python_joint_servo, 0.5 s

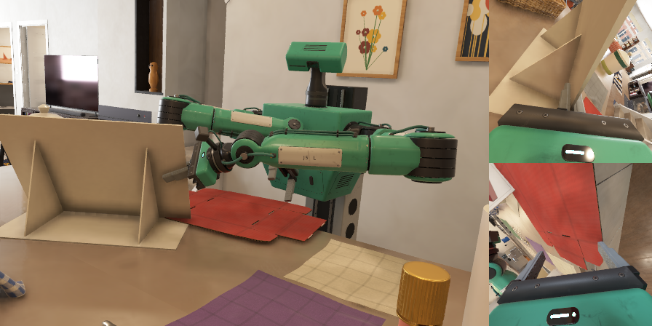R joints 99 1 -89 141 -127 99 39, 326 96 988, 61 37 -70, -74 -3 -67, 108. L joints 99 43 -98 102 106 -21 24, 675 40 1056, 43 -81 -40, -62 -59 52, 3. Torso joints 550. Base. Camera 1220 814 1286, -70 -68 -20, -70 71 6
right.servo_j([1.724, 0.012, -1.556, 2.460, -2.222, 1.727, 0.673])
right.gripper.move(0.108)
left.servo_j([1.730, 0.756, -1.704, 1.780, 1.853, -0.372, 0.411])
left.gripper.move(0.003)
torso.move(0.550)
base.move(0.000, 0.000, 0.000)

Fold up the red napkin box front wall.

right.servo_j([1.724, 0.015, -1.554, 2.459, -2.221, 1.725, 0.670])
left.servo_j([1.734, 0.746, -1.727, 1.775, 1.838, -0.368, 0.446])
left.gripper.move(0.000)
